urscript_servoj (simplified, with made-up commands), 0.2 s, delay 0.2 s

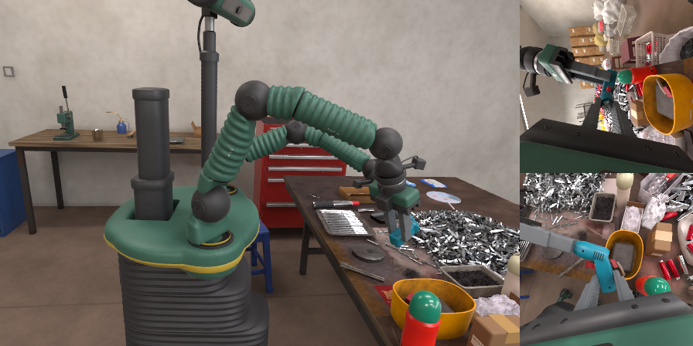R joints 37 17 20 94 14 54 126, 554 -295 259, 36 20 -91, 49 -87 0, 30. L joints 6 58 42 68 55 52 -39, 597 -211 278, 1 -98 -20, 33 20 -92, 23. Torso joints 486. Base. Camera 157 -1072 636, 4 96 -28, 100 -3 5
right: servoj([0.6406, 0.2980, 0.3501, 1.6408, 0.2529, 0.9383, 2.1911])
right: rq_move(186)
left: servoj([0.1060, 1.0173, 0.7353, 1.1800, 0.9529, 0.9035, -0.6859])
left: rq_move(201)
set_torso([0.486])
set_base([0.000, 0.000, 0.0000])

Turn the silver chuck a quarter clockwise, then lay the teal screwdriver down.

right: servoj([0.6449, 0.2945, 0.3515, 1.6436, 0.2600, 0.9375, 2.1855])
right: rq_move(255)
left: servoj([0.1059, 1.0166, 0.7344, 1.1795, 0.9517, 0.9046, -0.6834])
left: rq_move(255)
set_base([0.000, 0.000, -0.0001])
